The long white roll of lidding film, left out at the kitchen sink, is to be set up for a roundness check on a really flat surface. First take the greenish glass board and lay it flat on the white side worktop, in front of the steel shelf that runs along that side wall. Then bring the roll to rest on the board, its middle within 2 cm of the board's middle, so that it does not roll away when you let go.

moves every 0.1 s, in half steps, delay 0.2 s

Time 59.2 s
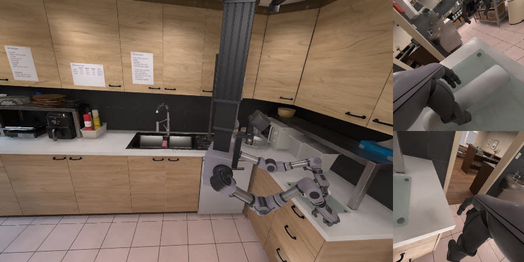C520 R691685423514597522579503439039t515510616i524584618m505543574r489540566l473538559e616695454 L734692493500600500482500598066t515494625i524413625m505413625r489460566l473462559e657665530

L455414514
L444432516
L454458513
L477482506
hold
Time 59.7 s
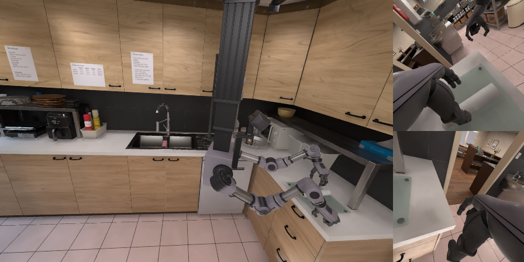C520 R691685423514597522579503439039t515510616i524584618m505543574r489540566l473538559e616695454 L726670496501600500482500598066t515494625i524413625m505413625r489460566l473462559e657664530

hold
hold
hold
hold
hold
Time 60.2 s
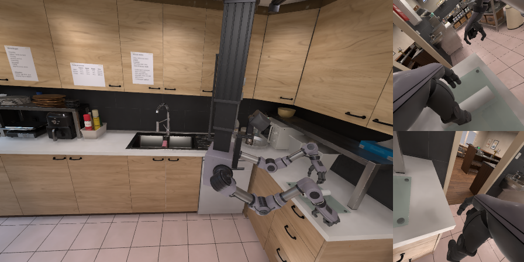C520 R691685423514597522579503439039t515510616i524584618m505543574r489540566l473538559e616695454 L723667497500600500482500598066t515494625i524413625m505413625r489460566l473462559e657665530

hold
hold
hold
hold
hold
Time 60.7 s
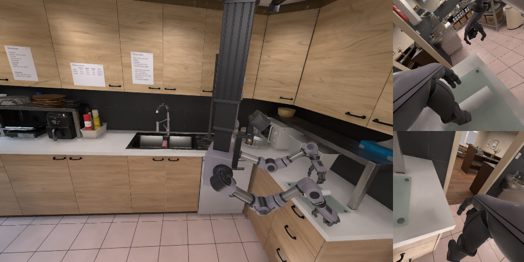C520 R691685423514597522579503439039t515510616i524584618m505543574r489540566l473538559e616695454 L723667497500600500482500598066t515494625i524413625m505413625r489460566l473462559e657665530

done
